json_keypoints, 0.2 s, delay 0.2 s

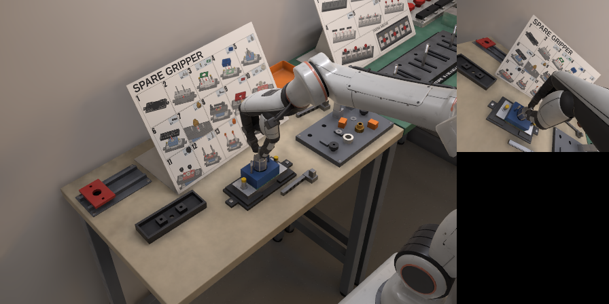R 504 61 122, 2 -1 -100, 100 3 2, 0, tips 22 54 176, 23 80 178, 9 64 89, -14 61 80, -31 59 72. Base. Camera -169 690 942, 58 -46 -67, -65 -76 -4
{"arm": {"points": [501.6, 62.1, 242.4, 494.1, 61.1, 122.2, 514.1, 61.7, 122.6], "thumb": [22.0, 53.8, 176.1], "index": [23.1, 79.7, 178.3], "middle": [9.2, 64.1, 89.1], "ring": [-14.0, 60.7, 79.7], "little": [-31.1, 59.4, 72.4]}, "base": [0.0, 0.0, 0.000]}

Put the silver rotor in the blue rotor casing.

{"arm": {"points": [501.7, 62.0, 237.1, 494.3, 61.1, 116.9, 514.3, 61.6, 117.3], "thumb": [23.5, 64.7, 172.5], "index": [24.6, 68.3, 173.8], "middle": [9.2, 64.2, 89.1], "ring": [-14.3, 60.4, 79.1], "little": [-30.1, 58.8, 72.9]}, "base": [0.2, -0.1, 0.000]}
